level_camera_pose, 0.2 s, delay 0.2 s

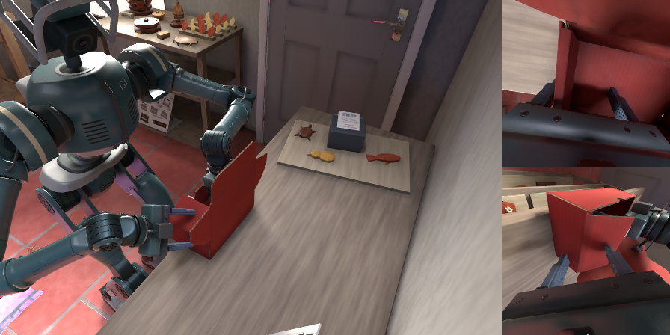R -144 656 517, 67 56 49, 2 -68 74, 68. L -61 726 677, 10 99 -5, -54 1 -84, 85. Base. Camera 742, 1 66 75, 100 -2 0
R464664379567556549502432574068 L485682419510599495446501416085 B500500500

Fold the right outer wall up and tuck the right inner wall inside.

R466666381568569524518452586064 L485684420511599497446504416085
